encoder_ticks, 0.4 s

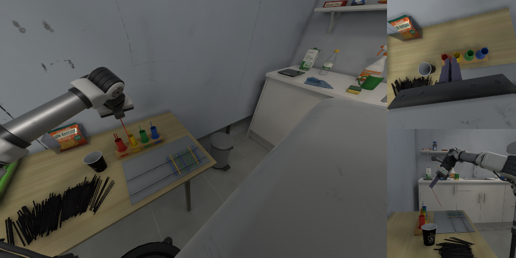R joints -45 107 72 112 101 84 115, 784 -117 264, 61 -4 -79, -9 -100 -1, 3. Torso joints 519. Base. Camera 234 -56 571, 58 -50 -64, -66 -75 0
1536,3271,2867,3317,3200,3004,3361,3,519,0,0,2048

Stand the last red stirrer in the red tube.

1470,3246,2873,3381,3408,2913,3307,0,519,0,0,2048
